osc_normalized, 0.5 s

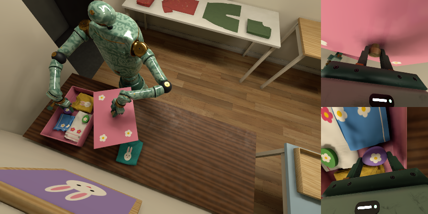R 643 -161 58, 16 2 -99, 19 -98 2, 69. L 527 239 172, 45 -36 -82, 61 79 -1, 31. Base. Camera 736 682 1124, -40 -15 -90, -44 89 5

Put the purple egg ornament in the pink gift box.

[-0.001, -0.002, -0.056, 0.000, 0.000, 0.000, -0.19, 0.000, 0.000, 0.000, 0.000, 0.000, 0.000, 0.62, 0.000, 0.000, 0.000]
